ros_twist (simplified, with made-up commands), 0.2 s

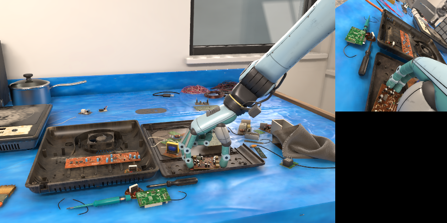R 400 480 21, 0 1 -100, -44 90 1, 70, tips 18 8 148, 28 96 149, 7 97 149, -12 48 78, -26 47 70. Camera -271 200 405, 81 49 -32, 51 -86 0

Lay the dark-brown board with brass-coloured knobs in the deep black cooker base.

twist: {linear: {x: 0.000, y: -0.002, z: 0.025}, angular: {x: 0.00, y: 0.00, z: 0.00}}
gripper: {position: 0.054}
thumb: {thumb_x: 0.000, thumb_y: 0.005, thumb_z: 0.000}
index: {index_x: 0.000, index_y: -0.007, index_z: 0.000}
middle: {middle_x: 0.000, middle_y: -0.007, middle_z: 0.000}
ring: {ring_x: 0.000, ring_y: 0.000, ring_z: -0.010}
little: {little_x: 0.003, little_y: 0.003, little_z: -0.007}
